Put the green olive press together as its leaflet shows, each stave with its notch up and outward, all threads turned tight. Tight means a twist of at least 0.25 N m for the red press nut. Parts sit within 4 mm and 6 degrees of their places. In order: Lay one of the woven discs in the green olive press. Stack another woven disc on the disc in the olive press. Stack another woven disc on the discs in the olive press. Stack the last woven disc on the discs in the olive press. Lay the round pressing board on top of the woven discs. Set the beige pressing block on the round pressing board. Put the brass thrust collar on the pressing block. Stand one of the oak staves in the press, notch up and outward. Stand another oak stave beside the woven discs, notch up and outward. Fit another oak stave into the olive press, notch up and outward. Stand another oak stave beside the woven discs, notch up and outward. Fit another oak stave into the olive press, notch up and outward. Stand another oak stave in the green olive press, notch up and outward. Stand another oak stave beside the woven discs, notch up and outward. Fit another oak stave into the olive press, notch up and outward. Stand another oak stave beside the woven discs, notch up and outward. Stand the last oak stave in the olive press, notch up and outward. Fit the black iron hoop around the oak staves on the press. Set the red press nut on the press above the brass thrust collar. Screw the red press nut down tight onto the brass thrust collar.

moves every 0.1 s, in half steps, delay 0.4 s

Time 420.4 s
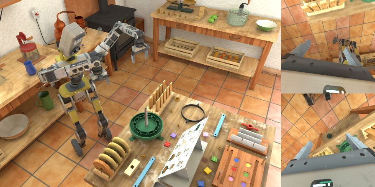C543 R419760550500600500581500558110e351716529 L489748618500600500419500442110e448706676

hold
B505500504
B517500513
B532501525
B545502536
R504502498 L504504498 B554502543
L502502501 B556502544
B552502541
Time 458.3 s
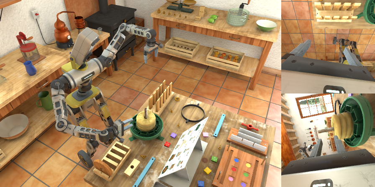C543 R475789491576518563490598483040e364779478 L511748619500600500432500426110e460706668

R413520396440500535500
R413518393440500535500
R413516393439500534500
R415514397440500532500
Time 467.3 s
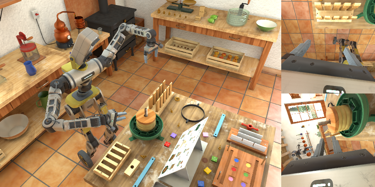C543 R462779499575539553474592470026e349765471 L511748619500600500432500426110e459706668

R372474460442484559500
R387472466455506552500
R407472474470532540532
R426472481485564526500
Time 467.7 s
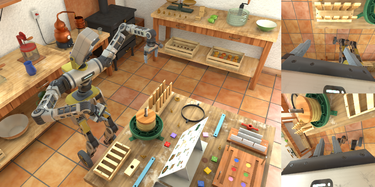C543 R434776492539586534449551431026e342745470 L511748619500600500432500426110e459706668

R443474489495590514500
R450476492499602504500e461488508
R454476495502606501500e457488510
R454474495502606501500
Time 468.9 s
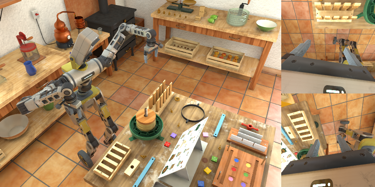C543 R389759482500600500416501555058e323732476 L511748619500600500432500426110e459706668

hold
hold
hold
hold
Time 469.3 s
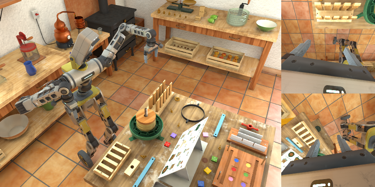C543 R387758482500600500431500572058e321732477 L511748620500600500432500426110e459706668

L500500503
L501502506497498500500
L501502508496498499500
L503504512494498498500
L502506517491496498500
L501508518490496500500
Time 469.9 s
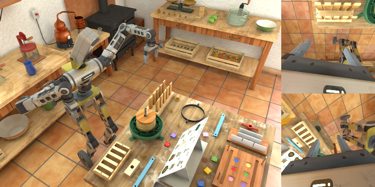C543 R387758482500600500431500572058e321732477 L511748620500600500433500426110e459706668

L503510520488496499500
L504512518487496500500
L505514516486496499500
L505518514486498499500
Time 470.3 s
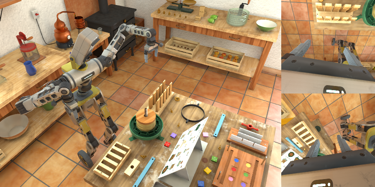C543 R387758482500600500431500572058e321732477 L512749623501600494434496425110e459709672

L503520510483500499500
L503522502482500501500e504554528
L504524495480502500500e509560524
L505526486481504498500e511558519
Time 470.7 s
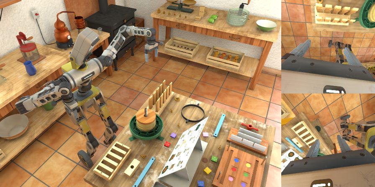C543 R387758482500600500431500572058e321732477 L513752626502599484436489424110e458716678

L504526478481506498500e513558513
L503526467480506500500e521562506
L502528458480504503500e527560498
R500500500 L499530446483502509500e530554490
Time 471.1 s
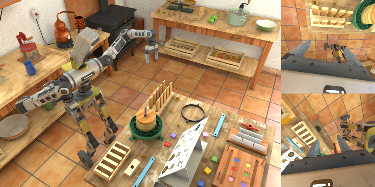C543 R387758482500600500431500572058e321732477 L513757626501596470436478427110e459727684

L495530438485500513500e536552482
L490530427487498517500e542548474
L485526421489498517500e544540466
Re496494505 L482520415494500518500e544534458
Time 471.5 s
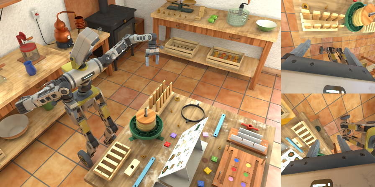C543 R387758482500600500431500572058e321732477 L514763619499590457434467433110e463740685

L477512412496502515500e545524454
Re499494502 L472502411500504513500e543508450
Re500502500 L468500413503504510500e541496446
Re500504500 L466492413506504505500e540488445
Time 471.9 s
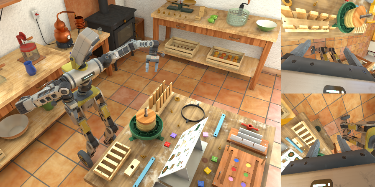C543 R387758482500600500431500572058e321732477 L511769603488586450439454436110e471750680

L464490419510502503500e535478441
L465488428513500500500e530468445
L466486436512500497500e523464450
L467486444514498495500e518454451
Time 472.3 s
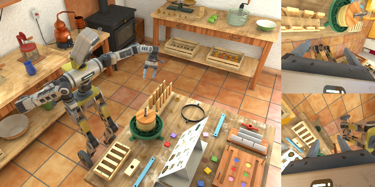C543 R387758482500600500431500572058e320731477 L505769584480585451442449437110e480752669

L470486454516496492500e512452454
L474486462517492491500e507448458
L480488470517490488500e501446463
L485486476515490487500e496444466
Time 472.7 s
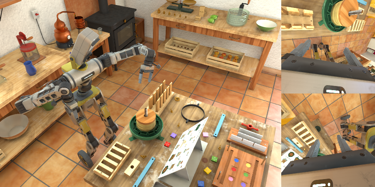C543 R387758482500600500431500572058e320731477 L497767569480589459441456432110e487746657

L489486481514490485500e492446471
L493486487513488487500e488448476
L496488492511488486500e486452482
L498488496511488486500e485456483
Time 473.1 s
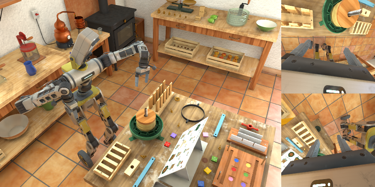C543 R387758482500600500431500572058e320731477 L492764562490595470443470424110e488735647

L500488497508488486500e485460486
L503488500507490488500e486466489
L504490501506490489500e486472492
L503492502506492492500e488478493
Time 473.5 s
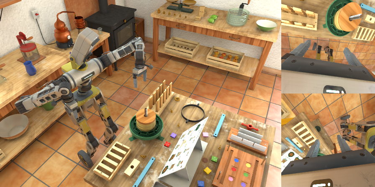C543 R387758482500600500431500572058e320731477 L490761559502598479447483417110e486724642

L502494501505494494500e491482496
L502494501
L502498501500498497500
hold
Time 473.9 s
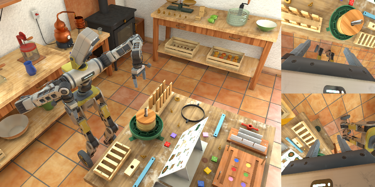C543 R387758482500600500431500572058e320731477 L491759559512598484453492412110e483716640

L500500500500500500500
hold
hold
B502500497
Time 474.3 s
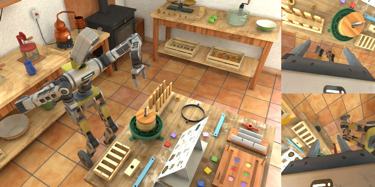C543 R387758482500600500431500572058e320731477 L491758560516598486455494411110e482714639

B513500484
B528499468
R502502494 L503502492 B540498456
B540499456
B529499467
B513500487
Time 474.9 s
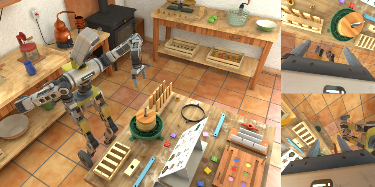C543 R386758481500600500432500573058e320731477 L491758557515598485453494412110e484714636

R498498506 L497496508 B504500509
B506500528
R504500501 L503502502 B512500543
L504504498 B518501556
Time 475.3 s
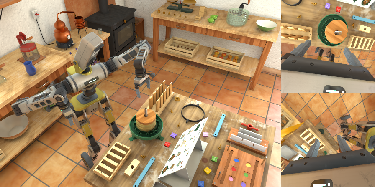C543 R384758468500600500441500581058e317731473 L498758530513598484443495418110e499714611

L502502501 B521501564
B523501568
R502500501 B522501565
L500500500 B519501558
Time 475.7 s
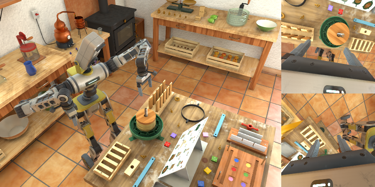C543 R393758467500600500436500577058e326731466 L502758537514598485448494415110e498714616

B515501547
B510501532
R496500499 L498498499 B505500514
L498498496
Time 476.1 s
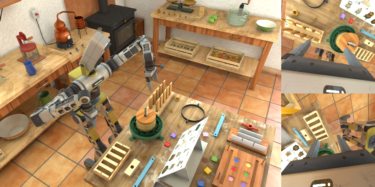C543 R422758464500600500422500563058e357731450 L515758554517598488466494406110e496714632

L498498496
hold
hold
hold
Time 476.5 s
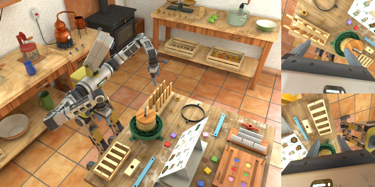C543 R437758465500600500416500555058e373731445 L521758564518598490476494403110e494714639

hold
R516528489
R535558477
R550584465
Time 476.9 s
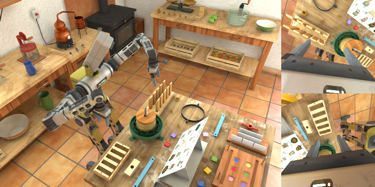C543 R436758465500600500416500555058e373731445 L521758563518598490475494403110e494714638

R559596459
R563606457
R564608456
R564608456e545524497
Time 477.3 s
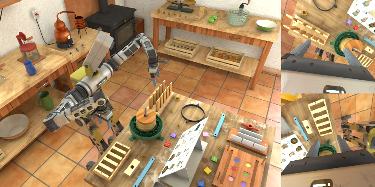C543 R440764462500600500416500555058e374733444 L521758563518598490475494403110e494714639

R564608456e553522500
R564606456e556526503
R564606456e564534506
R564604456e570538511
